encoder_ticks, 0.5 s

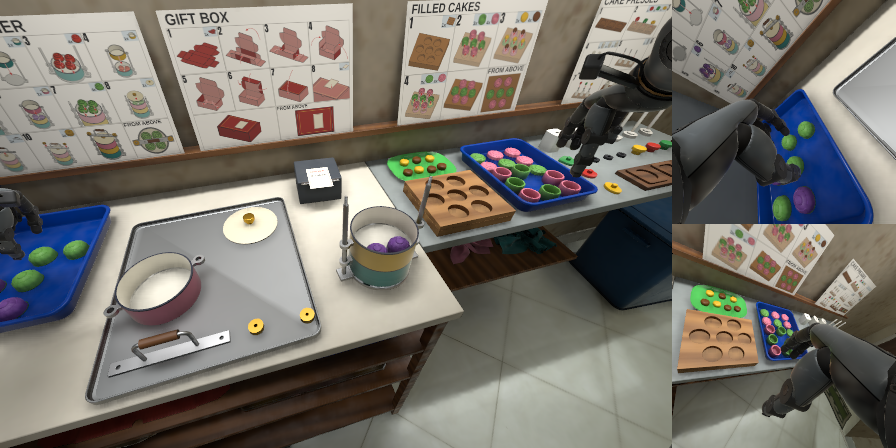R joints 77 114 -66 98 -92 70 -142, 520 -471 261, 0 0 -100, 86 -51 0, 80, tips 17 -1 124, 28 95 125, 6 95 125, -13 40 67. L joints 47 107 -58 112 67 -52 48, 558 512 134, -5 17 -98, -96 -27 0, 30, tips 16 -14 124, 26 -78 125, 6 -43 75, -13 -40 67. Torso joints 572. Base. Head -7 43. Camera 132 -10 512, 72 -9 -69, -12 -99 0
2928,3340,1296,3161,1005,2842,430,80,17,-1,124,28,95,125,6,95,125,-13,40,67,2582,3266,1390,3320,2806,1459,2595,30,16,-14,124,26,-78,125,6,-43,75,-13,-40,67,572,0,0,2048,1969,2543

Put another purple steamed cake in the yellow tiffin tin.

2928,3339,1296,3160,1004,2843,431,80,17,-2,124,28,94,125,6,95,125,-13,41,66,2596,3190,1284,3150,2692,1419,2755,31,16,-14,124,26,-78,125,6,-43,75,-13,-40,67,572,0,0,2048,1969,2543
